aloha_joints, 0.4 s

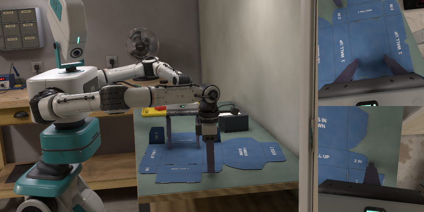R joints 101 28 -107 57 104 -86 27, 603 -249 21, 0 0 -100, 1 -100 0, 0. L joints 99 26 -101 89 109 -66 -31, 494 15 18, 0 -35 -94, -100 -1 0, 100. Torso joints 275. Base. Camera 625 -1552 548, -14 96 -23, 99 12 -7
[1.728, 0.448, -1.755, 1.545, 1.896, -1.152, -0.534, 0.78, 1.762, 0.488, -1.866, 1.003, 1.822, -1.495, 0.471, 0.00, 0.275, 0.000, 0.000, 0.000]

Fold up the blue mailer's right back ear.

[1.701, 0.443, -1.764, 1.536, 1.877, -1.133, -0.541, 0.78, 1.760, 0.476, -1.885, 1.001, 1.853, -1.467, 0.475, 0.00, 0.275, 0.000, 0.000, 0.000]
